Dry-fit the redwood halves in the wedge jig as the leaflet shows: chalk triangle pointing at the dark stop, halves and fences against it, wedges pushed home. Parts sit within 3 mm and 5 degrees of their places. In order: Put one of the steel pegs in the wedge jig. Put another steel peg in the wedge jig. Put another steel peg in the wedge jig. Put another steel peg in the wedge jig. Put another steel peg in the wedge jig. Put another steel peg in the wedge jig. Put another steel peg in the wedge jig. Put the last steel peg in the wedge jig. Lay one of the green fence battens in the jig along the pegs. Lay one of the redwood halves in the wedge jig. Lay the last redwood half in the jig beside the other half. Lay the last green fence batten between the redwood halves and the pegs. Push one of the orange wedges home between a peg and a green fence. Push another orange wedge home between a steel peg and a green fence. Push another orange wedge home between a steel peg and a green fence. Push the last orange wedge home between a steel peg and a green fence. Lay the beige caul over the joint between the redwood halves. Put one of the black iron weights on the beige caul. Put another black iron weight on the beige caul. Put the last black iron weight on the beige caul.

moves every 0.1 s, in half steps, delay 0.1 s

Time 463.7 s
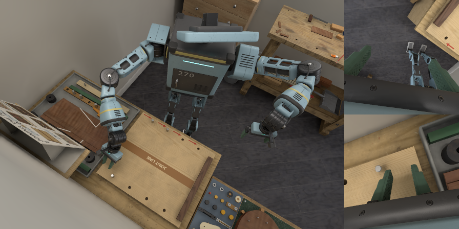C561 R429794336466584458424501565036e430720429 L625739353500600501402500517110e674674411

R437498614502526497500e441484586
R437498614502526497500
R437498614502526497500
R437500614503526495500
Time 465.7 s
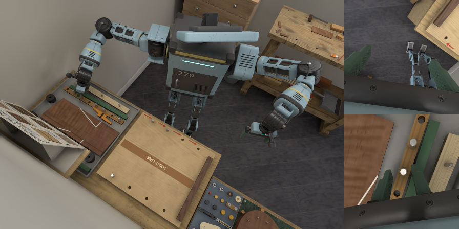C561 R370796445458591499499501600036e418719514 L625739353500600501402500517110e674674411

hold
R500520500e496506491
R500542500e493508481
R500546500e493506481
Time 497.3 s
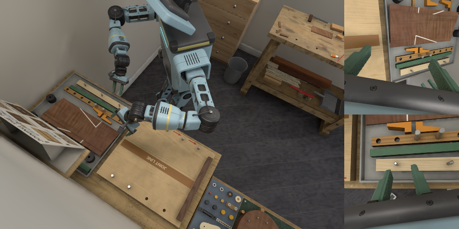C561 R435784441481583447406500533036e430720543 L452749368448585509435454561110e558704357

L469516523524484529500
L462512530526486531500e510582499
L454502535527488532500e498580503
L449494539529488533500e490588505
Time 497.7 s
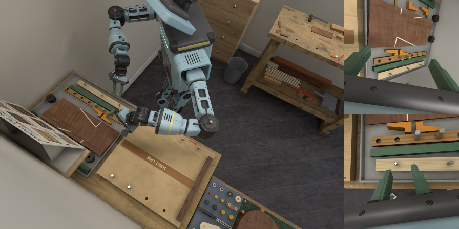C561 R435784441481583447406500533036e430720543 L444752373429569517442430543110e560721356

L441482548531490537500
L442484551532492535500
L442468553533492538500
L444460562536496537500e462584523
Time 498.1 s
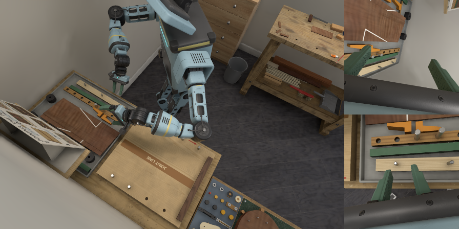C561 R435784441481583447406500533036e430719543 L431747385412541525463409519110e554741359

L448450571537500538500e454580528
L451438578539502539500e446576532
L457428586539506539500e440574538
L464418593541510540500e433568542
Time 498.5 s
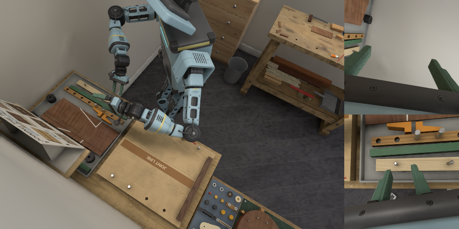C561 R435784441481583447406500533036e430720543 L420734402406506533491401491110e542758366

L473406599540514542500e426562550
L479396596533514549500e420550551
L483404572514506556500e429528540
L482442539488494556500e449506520
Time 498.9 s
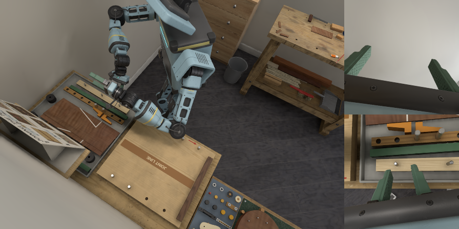C561 R435784441481583447406500533036e430720543 L415712421415464538525408469110e525769377

L486474515468486553500e470488502
L490500508455484552500e482480491
L497516512446484551500e488476485
L504536524442490546500e491478485
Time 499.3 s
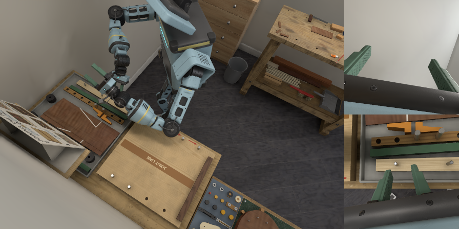C561 R435784441481583447406500533036e430720543 L412711425429445544562421501110e520765376

L513552532439498544500e494476484
L519570538435504542500e494476484
L526588538435510539500e494474487
L532608535434516534500e494476487
